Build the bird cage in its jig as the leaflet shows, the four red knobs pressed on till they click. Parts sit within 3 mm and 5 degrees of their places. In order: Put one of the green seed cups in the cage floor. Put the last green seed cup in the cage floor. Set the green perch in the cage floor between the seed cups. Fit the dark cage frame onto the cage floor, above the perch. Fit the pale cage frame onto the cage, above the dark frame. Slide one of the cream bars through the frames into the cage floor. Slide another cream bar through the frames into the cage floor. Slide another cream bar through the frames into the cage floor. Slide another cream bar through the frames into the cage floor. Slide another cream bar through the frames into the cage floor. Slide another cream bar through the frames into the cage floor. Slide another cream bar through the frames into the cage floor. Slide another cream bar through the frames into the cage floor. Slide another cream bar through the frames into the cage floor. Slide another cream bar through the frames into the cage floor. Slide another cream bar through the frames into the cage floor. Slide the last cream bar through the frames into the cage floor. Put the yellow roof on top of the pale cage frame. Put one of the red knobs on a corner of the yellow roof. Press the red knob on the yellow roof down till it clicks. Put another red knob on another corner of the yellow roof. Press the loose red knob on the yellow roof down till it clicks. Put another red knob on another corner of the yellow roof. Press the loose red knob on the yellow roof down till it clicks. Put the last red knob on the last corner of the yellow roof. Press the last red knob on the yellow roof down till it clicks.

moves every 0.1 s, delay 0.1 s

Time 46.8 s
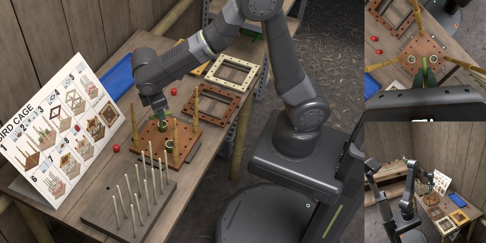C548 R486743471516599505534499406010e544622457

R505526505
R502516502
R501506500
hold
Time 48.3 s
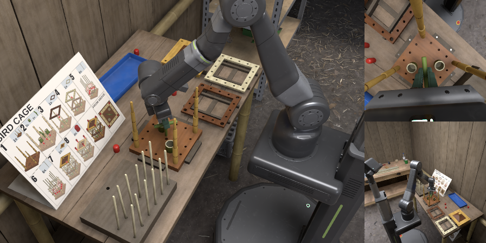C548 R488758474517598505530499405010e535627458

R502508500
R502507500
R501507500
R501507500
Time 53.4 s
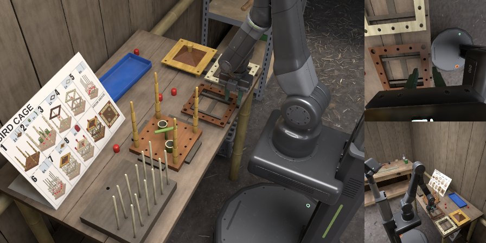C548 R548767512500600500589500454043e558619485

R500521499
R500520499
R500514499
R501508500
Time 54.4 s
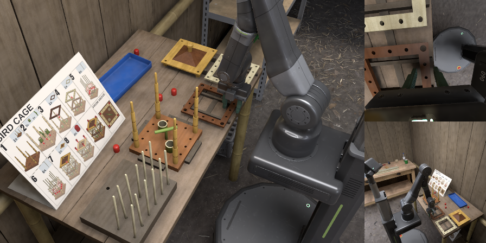C548 R548777511500600500589500454042e545627494

R500500499
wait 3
R501499499500500500460
R500499499500500500460
R500500500500500500460
hold
hold
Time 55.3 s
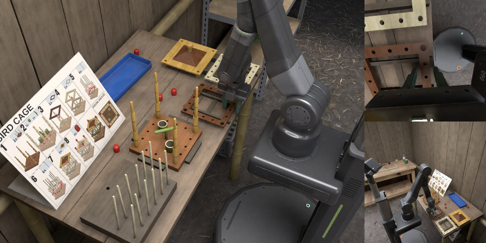C548 R548777511500600500589500454042e545627494

R500499499500500500476
hold
hold
R501497500
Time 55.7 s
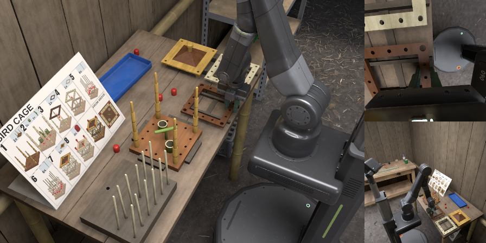C548 R548777511500600500589500454023e545627494

R501492500
R501483499
R501472499
R501461499
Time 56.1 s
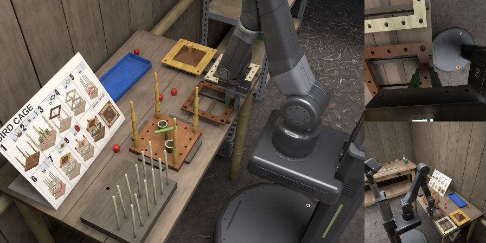C548 R548772511500600500589500454023e549624491

R500453500
R500449500
R500447500
R500447499
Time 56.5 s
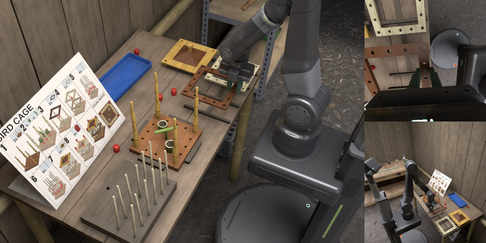C548 R548751511500600500589500454023e572613476

R499448498
R495450495
R489451489
R482457482
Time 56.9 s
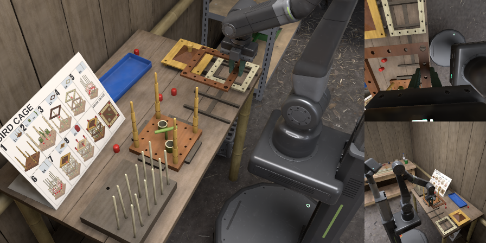C548 R547728509500600500589500454023e595610461

R474466474
R468477468
R464488465
R463496463
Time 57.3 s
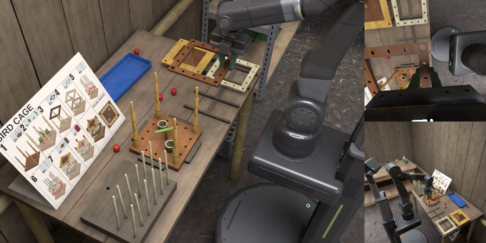C548 R536715497500600501589500454023e605610457

R462502462
R462504461
R462505461
R465504464
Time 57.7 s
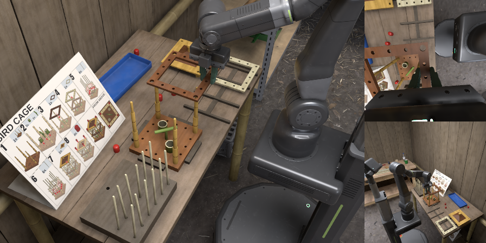C548 R520715481501600501589500454023e598610461

R469504469
R477503477
R485502485
R492502492
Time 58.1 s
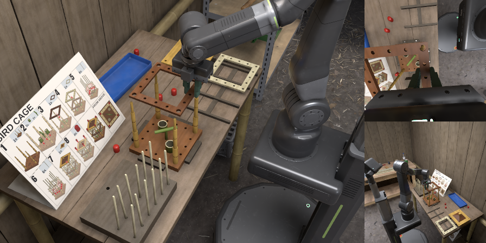C548 R508716469501600500589500454023e588610461

R497501497500500501500
R499500499
hold
hold
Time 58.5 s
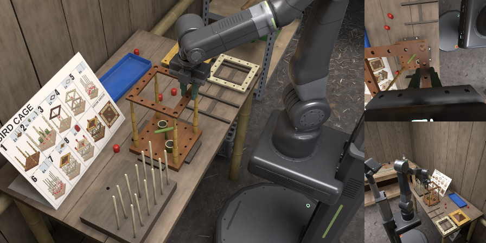C548 R507716467500600500589500454023e586610460

hold
hold
R500500501
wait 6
R500503502
R500506502
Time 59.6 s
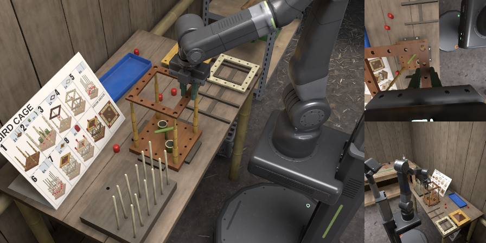C548 R507717468500600500589500454023e586610460

R500508502
R501508501
R501508500
R500508500
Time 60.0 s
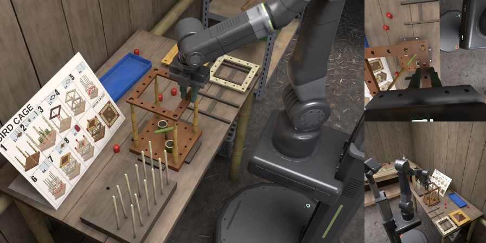C548 R507720468500600500589500454023e583610460

R500513500
R501519501
R501522500
R500521500
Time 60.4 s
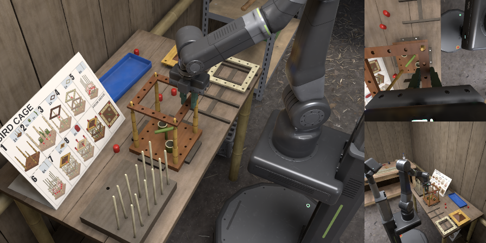C548 R507727468500600500589500454023e579611460

R500519500
R500518501
R501523500
R501528500
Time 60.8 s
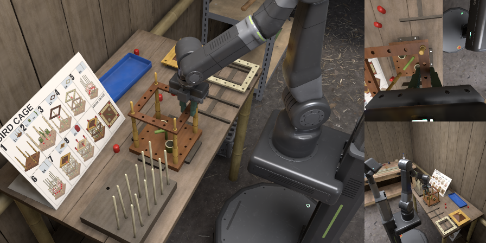C548 R506736468500600500589500454023e572612459

R500531500
R501530500
R500525500
R501519501
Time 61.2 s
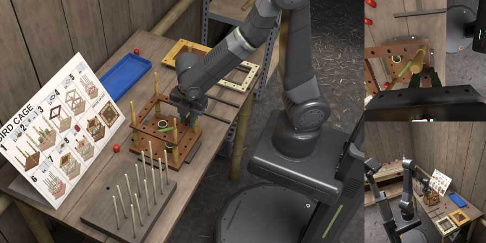C548 R506750468500600500589500454023e560615458

R501512501
R501507500
R501503500
hold
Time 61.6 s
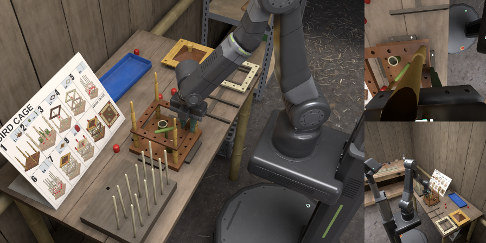C548 R506755468500600500589500454023e554618457

hold
R500500500500500500519
hold
hold
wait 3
